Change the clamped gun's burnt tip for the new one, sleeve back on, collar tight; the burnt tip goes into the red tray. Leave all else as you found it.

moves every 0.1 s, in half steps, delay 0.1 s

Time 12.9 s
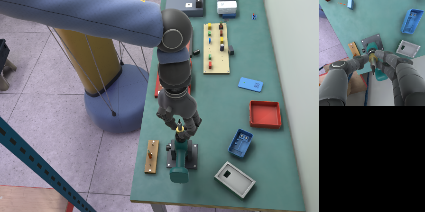C554 R491685365500600500589500454012t500482676i515516678m485517678e389564385

R498496501500434500500e514490506
R499496503500418500500t500516493i500488495
R499494503500408500500t500520491i500485494m500485494e516478509
R498496501500402500500t500522490i500484493m500483493
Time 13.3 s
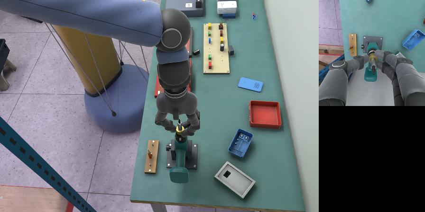C554 R491685365500600500600500491012t500482676i515516678m485517678e390561385

R501494502500400500500
R501494502500400500500e520476512
R502496504500398500500
R500494504500398500500e521474514
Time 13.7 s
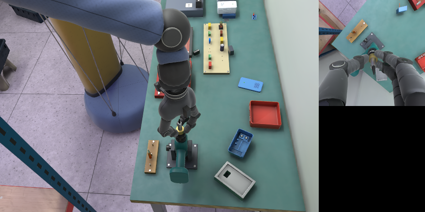C554 R491685364500600500574500568012t500482676i515516677m485517678e392555388

R500494504500400500500
R500494504500400500500e522474516
R500494504502400499500
R499494507502400499500
